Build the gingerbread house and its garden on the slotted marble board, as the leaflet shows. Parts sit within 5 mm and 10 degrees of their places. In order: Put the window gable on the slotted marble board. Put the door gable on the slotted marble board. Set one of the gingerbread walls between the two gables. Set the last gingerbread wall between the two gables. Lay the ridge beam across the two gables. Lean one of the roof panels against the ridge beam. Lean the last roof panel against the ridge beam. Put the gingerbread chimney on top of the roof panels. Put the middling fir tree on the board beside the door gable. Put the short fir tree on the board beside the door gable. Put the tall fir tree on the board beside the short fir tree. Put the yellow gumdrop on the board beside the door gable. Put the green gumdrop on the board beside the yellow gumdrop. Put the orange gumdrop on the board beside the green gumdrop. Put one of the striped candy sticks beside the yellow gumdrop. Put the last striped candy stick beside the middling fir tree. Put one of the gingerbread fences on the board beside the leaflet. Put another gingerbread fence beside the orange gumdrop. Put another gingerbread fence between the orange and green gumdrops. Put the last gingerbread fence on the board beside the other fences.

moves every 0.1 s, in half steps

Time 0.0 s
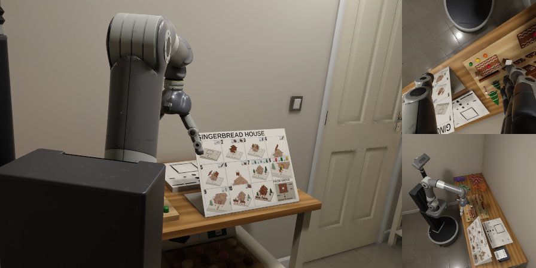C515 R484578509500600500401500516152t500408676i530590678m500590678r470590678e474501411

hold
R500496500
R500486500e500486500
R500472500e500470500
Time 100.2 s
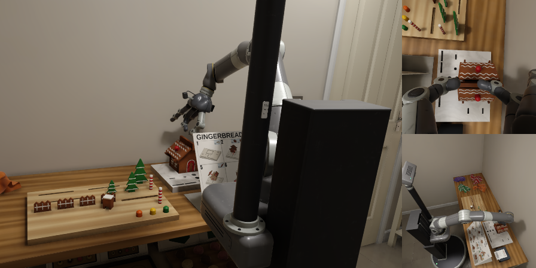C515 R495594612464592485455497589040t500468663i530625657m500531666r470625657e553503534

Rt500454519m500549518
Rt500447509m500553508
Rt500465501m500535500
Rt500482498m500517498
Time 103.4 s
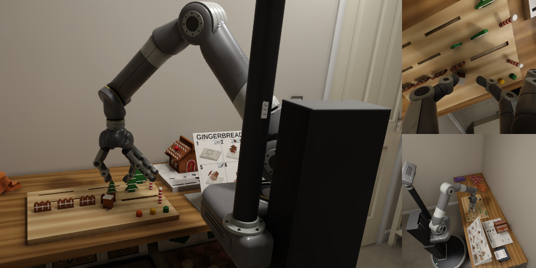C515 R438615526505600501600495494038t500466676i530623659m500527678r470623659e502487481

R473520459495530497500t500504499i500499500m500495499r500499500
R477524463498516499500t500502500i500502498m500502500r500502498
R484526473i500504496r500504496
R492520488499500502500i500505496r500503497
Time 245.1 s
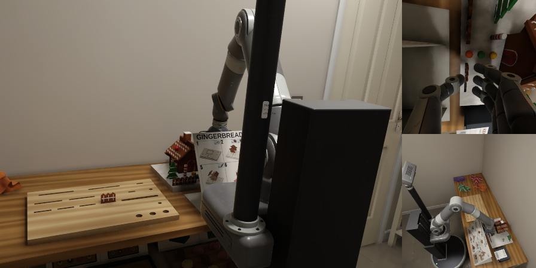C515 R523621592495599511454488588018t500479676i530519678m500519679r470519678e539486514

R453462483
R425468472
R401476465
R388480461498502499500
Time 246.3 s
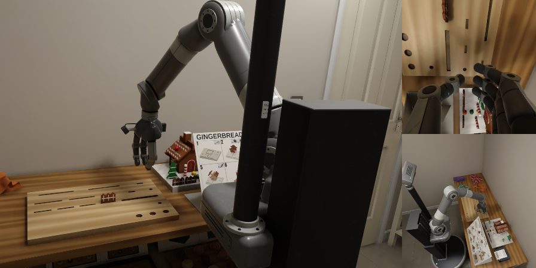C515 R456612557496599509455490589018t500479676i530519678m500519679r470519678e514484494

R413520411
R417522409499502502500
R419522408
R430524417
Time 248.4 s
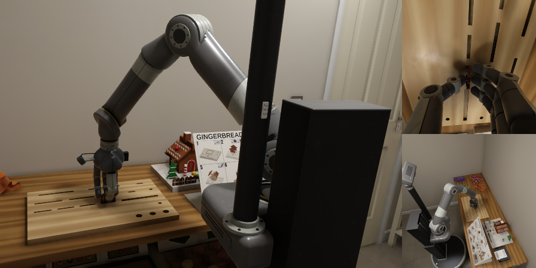C515 R430631529496600509456490589009t500482676i530515678m500515679r470515678e494495484

Rt500505500i500494500m500493500r500494500
Rt500505500i500494500m500493500r500494500
Rt500501500i500494500m500498499r500494500
Rt500503498i500499499m500497498r500499499
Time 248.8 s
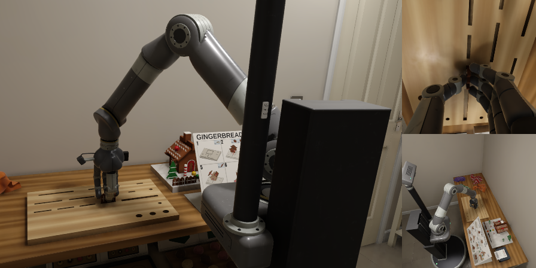C515 R430631529496600509456490589004t500484677i530509679m500511679r470510679e494495484

Rt500506497m500497498
hold
Rt500507498i500498499m500496499r500498499
Rt500506498r500497499
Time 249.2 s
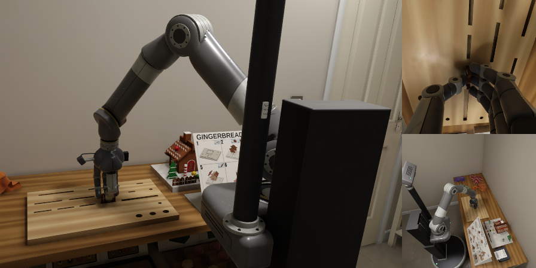C515 R430631529496600509456490589003t500485676i530510678m500511679r470511678e494495484

hold
hold
R502486501
R502472501
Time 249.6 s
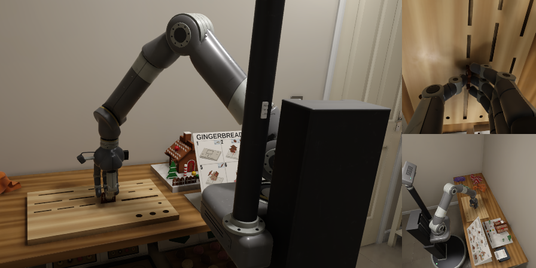C515 R430629529496599509457490589003t500485676i530510678m500511679r470510678e494494484

R500464500
R500462500
R500458500
R505454503
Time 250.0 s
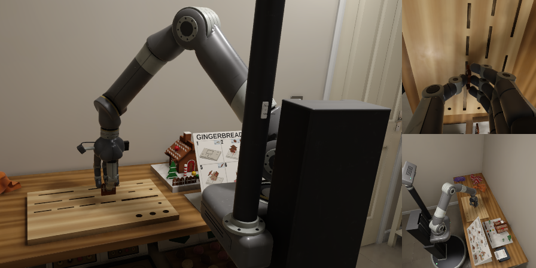C515 R430620529495599509456490589003t500485676i530510678m500511679r470510678e498490482

R515456516
R528464530
R549472551
R566478568m500495498
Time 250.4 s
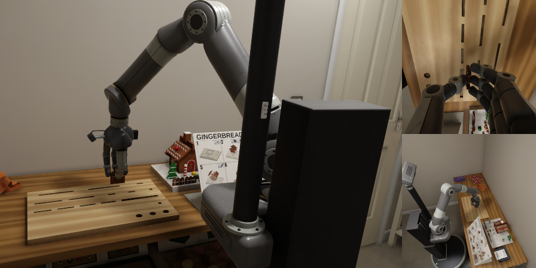C515 R439613537496599509456490589003t500485676i530510678m500511679r470510678e505486483

R578482580
R582482589
R585484588500498500500
R588484585
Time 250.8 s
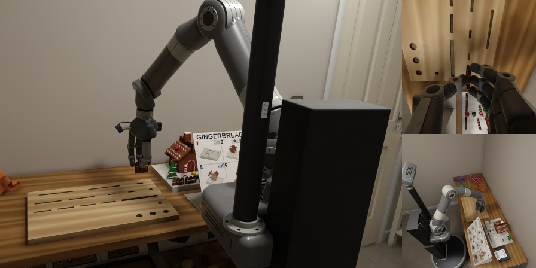C515 R455610554495599509456490589003t500485676i530510678m500511679r470510678e514483490

R592484582
R594484577503500499500
R599484572
R601482567
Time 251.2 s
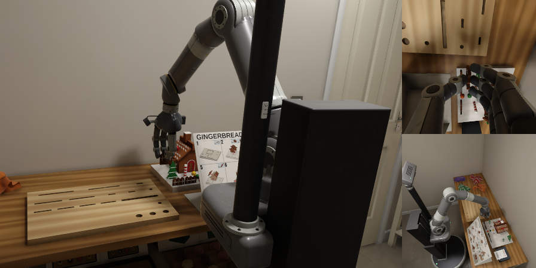C515 R479606573495599510455489589003t500485676i530510678m500511679r470510678e523481496

R606484562500500500500
R607484559
R610484553
R612484548
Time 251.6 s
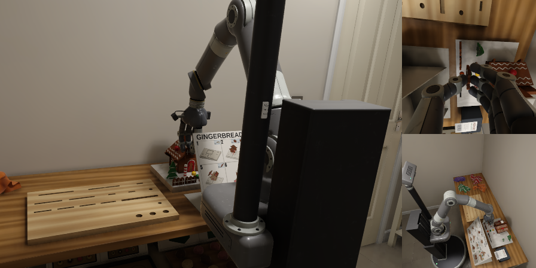C515 R503602586495599510455489589003t500485676i530510678m500511679r470510678e533480500

R614490544502498501500
R613498541
R602512536
R585528531
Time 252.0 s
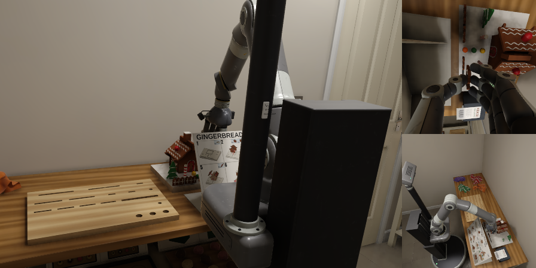C515 R526603594494599511454488588003t500485676i530510678m500511679r470510678e541480504

R566546524
R551558519
R534570513e499526541
R521574507
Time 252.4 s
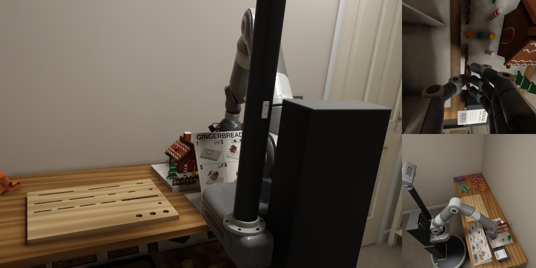C515 R536615598494599510454488588003t500485676i530510678m500511679r470510678e544485514

R510562502
R503542499
R499520497
hold
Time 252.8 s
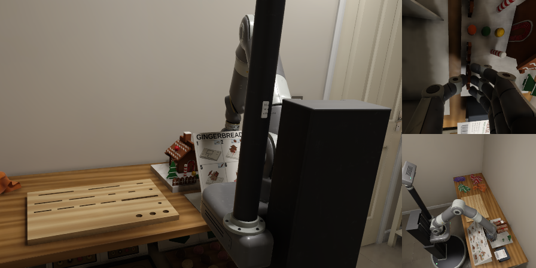C515 R537625598494599511454488588003t500485676i530510678m500511679r470510678e543489519

hold
hold
R499502502
R499506502500498500500
R499510502500496500500
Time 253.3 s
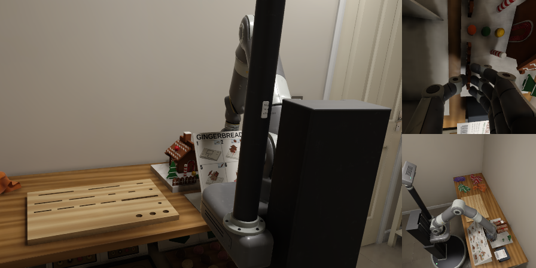C515 R537625598494599511454488588003t500485676i530510678m500511679r470510678e543489519

R500512500
R500512500
R500512500
R500510500
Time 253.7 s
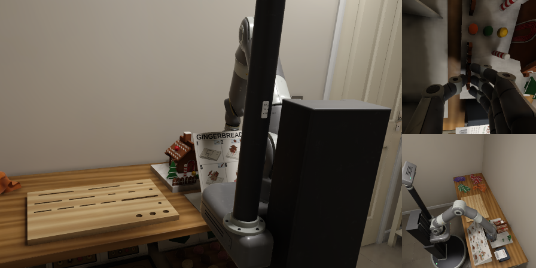C515 R537628599494599511453488587003t500485676i530510678m500511679r470510678e543490521

R500510500
R500510500
R500510500
R500512500
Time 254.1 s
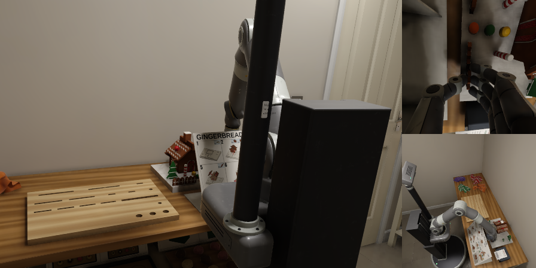C515 R537630599494599511453488587003t500485676i530510678m500511679r470510678e543492522

R501510498
hold
hold
R500502500
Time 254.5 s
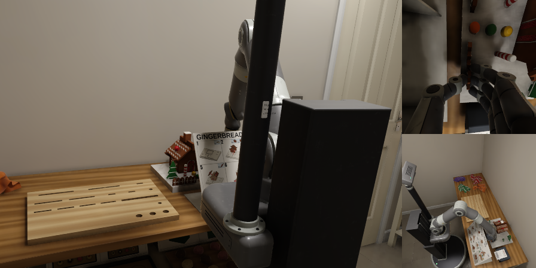C515 R537632599494599511453488587003t500485676i530510678m500511679r470510678e543492522

hold
Rt500504499i500499500m500497499r500499500
Rt500501500i500499500m500499500r500499500
Rt500499500i500501500m500501500r500501500
Rt500497500i500503500m500503500r500503500
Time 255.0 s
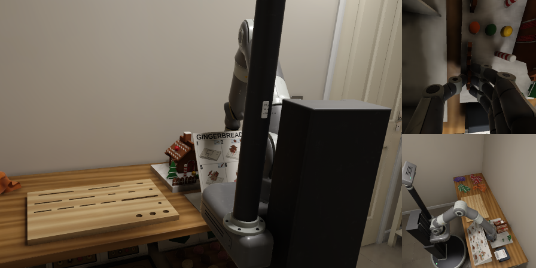C515 R537632599494599511453488587005t500484676i530511678m500512679r470511678e543492522

Rt500496500i500504500m500504500r500504500
Rt500493500i500507500m500508500r500507500
Rt500496500m500506500r500506500
Ri500504500m500503499
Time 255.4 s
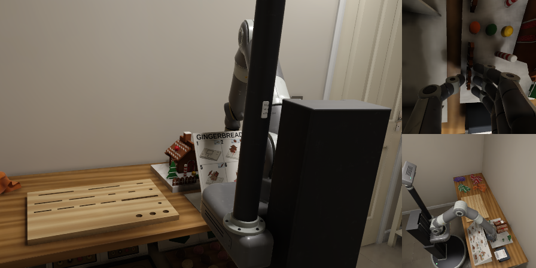C515 R537632599494599511453488587016t500479676i530517678m500519679r470517678e543492523

hold
hold
R500492500
R500476500
R497464501
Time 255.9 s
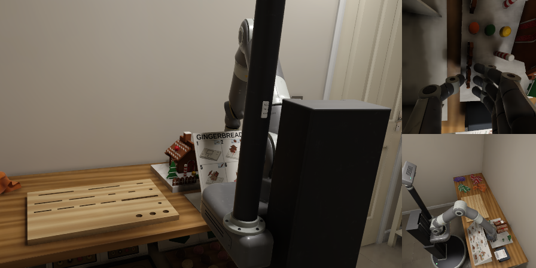C515 R537631599494599511453488587017t500479676i530519678m500519678r470519678e544491521

R491460505
R479456512
R461448522
R450442523
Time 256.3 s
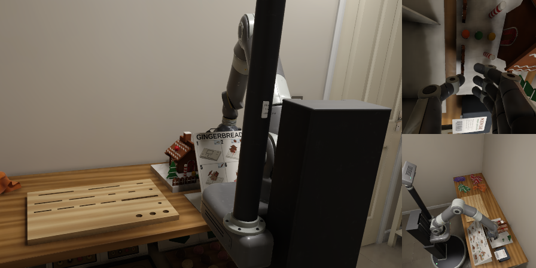C515 R534621600494599511453488587017t500479676i530519678m500519678r470519678e542488517

R451444510
R457444493
R460442468
R465444446
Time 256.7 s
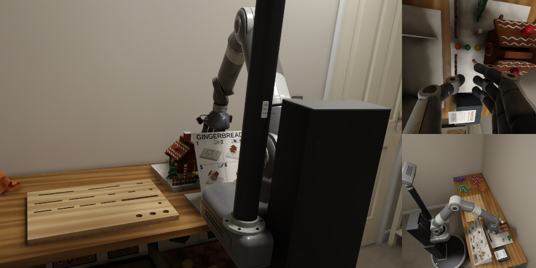C515 R522607600494599511453488587017t500479676i530519678m500519678r470519678e539484510

R469448435
R477456436
R485468451
R492480470
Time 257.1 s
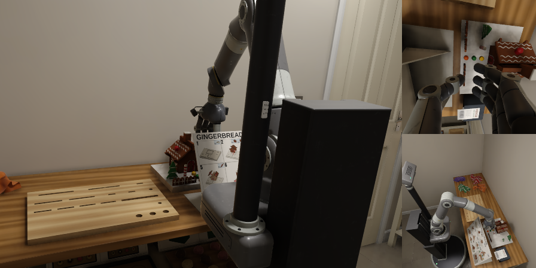C515 R517597587494599512453487587017t500479676i530519678m500519678r470519678e540476497

R495492487
hold
hold
R497486507
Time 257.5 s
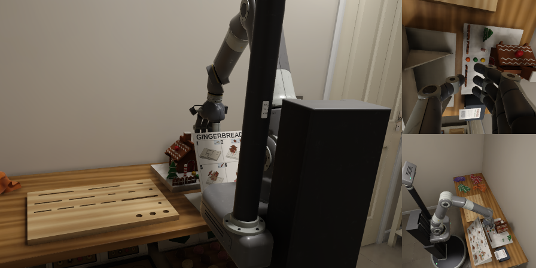C515 R516596585494599511453488587017t500479676i530519678m500519678r470519678e540475496

R490470513
R482454516
R474442512t500496500i500504500m500503500r500504500
R465430499t500493500i500507500m500506500r500507500
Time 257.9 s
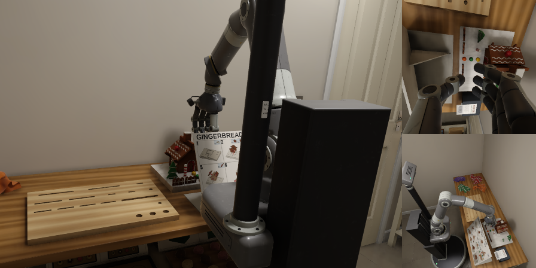C515 R512586588494599511453488587018t500478676i530519678m500520678r470520678e540475494

R458424485t500497500i500503500m500503500r500503500
R446422473t500491500i500509500m500509500r500509500
R438426467t500497500i500503500m500503500r500503500
R440436468t500489500i500510500m500511500r500510500
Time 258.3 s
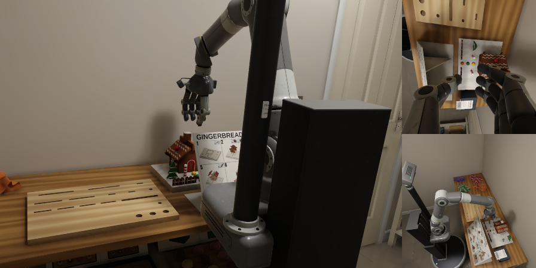C515 R501569583494599511453487587033t500471676i530527678m500527678r470528678e541472487

R446450473t500486500i500513500m500513500r500513500
R462466482m500512500
R476482489
R489492495
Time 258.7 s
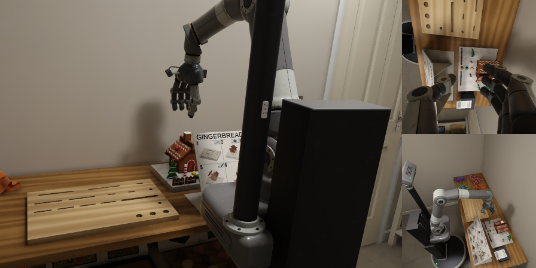C515 R492561578494599511453488587058t500458676i530540678m500540678r470540678e540471484

hold
hold
hold
hold
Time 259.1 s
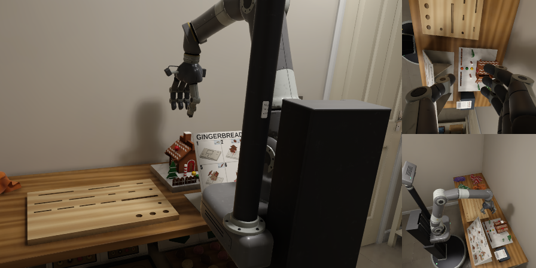C515 R492560578494599511453488587060t500457676i530540678m500540678r470540678e540471484

hold
hold
hold
hold
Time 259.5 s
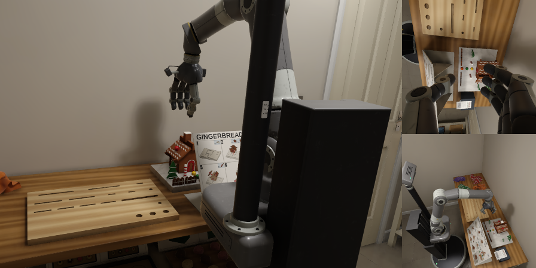C515 R492560578494599511453488587060t500457676i530540678m500540678r470540678e540471484

done
